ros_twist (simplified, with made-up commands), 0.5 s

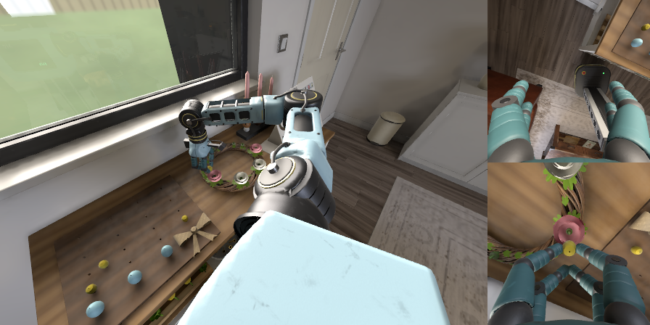R 396 -425 110, 0 0 -100, -23 97 0, 15, tips 19 -15 130, 19 17 131, -19 6 130, -19 -5 131. L 346 306 282, 0 0 -100, 0 -100 0, 112, tips 19 66 131, 19 -66 131, -19 -66 131, -19 66 131. Base. Head -67 45. Camera 85 -75 581, 27 -65 -71, -92 -39 0

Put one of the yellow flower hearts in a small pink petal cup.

right_twist: {linear: {x: -0.013, y: -0.002, z: -0.035}, angular: {x: 0.00, y: 0.00, z: 0.00}}
right_gripper: {position: 0.000}
right_thumb: {thumb_x: 0.000, thumb_y: 0.000, thumb_z: 0.000}
right_index: {index_x: 0.000, index_y: 0.000, index_z: 0.000}
right_middle: {middle_x: 0.000, middle_y: 0.000, middle_z: 0.000}
right_ring: {ring_x: 0.000, ring_y: 0.000, ring_z: 0.000}
left_twist: {linear: {x: 0.000, y: 0.000, z: 0.000}, angular: {x: 0.00, y: 0.00, z: 0.00}}
left_gripper: {position: 0.112}
left_thumb: {thumb_x: 0.000, thumb_y: 0.000, thumb_z: 0.000}
left_index: {index_x: 0.000, index_y: 0.000, index_z: 0.000}
left_middle: {middle_x: 0.000, middle_y: 0.000, middle_z: 0.000}
left_ring: {ring_x: 0.000, ring_y: 0.000, ring_z: 0.000}
cmd_vel: {linear: {x: 0.000, y: 0.000}, angular: {z: 0.000}}
head: {pan: 0.00, tilt: 0.00}
